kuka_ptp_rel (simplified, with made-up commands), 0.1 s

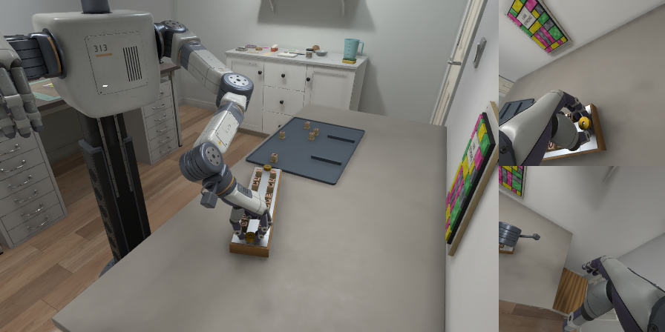R joints 97 74 -62 120 -97 93 -137, 470 -327 1261, 0 0 -100, 100 0 0, 96, tips 15 -12 123, 21 106 124, 4 106 125, -13 107 122, -28 104 102. L joints 70 -1 -88 59 37 -94 109, 643 1 912, 0 -1 -100, -68 -74 1, 22, tips 15 -28 124, 24 -64 125, 6 -67 125, -10 -40 66, -21 -39 60. Torso joints 772. Base. Camera 1028 -415 1434, -59 63 -50, 73 69 1

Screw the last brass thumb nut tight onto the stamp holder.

R: PTP_REL {A1 0.06, A2 -0.18, A3 -0.01, A4 0.04, A5 -0.05, A6 0.13, A7 0.16}
L: PTP_REL {A1 -0.01, A2 0.15, A3 0.02, A4 0.15, A5 0.01, A6 0.02, A7 0.01}
L: GRIP(2.9)
L: SET_thumb({thumb_x 1.1, thumb_y -9.2, thumb_z -4.5})
L: SET_index({index_x -0.4, index_y 4.9, index_z -1.8})
L: SET_middle({middle_x 0.0, middle_y 4.3, middle_z -2.0})
L: SET_little({little_x 0.5, little_y 0.0, little_z -1.0})
